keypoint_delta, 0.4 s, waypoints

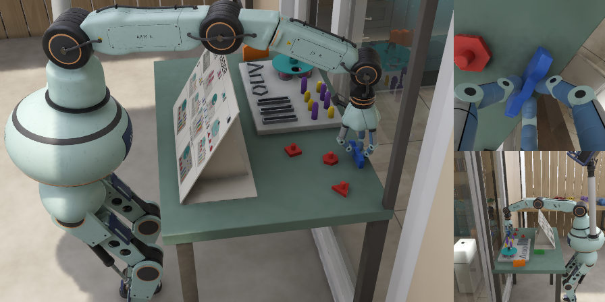R 315 948 1163, 4 100 0, 99 -4 14, 17, tips 0 -18 147, 12 7 147, -16 9 147. Base. Camera 978, -2 63 78, 100 3 0

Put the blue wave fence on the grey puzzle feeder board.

R482472523516499498481501499t500515493i485490490m516490491 B500500500
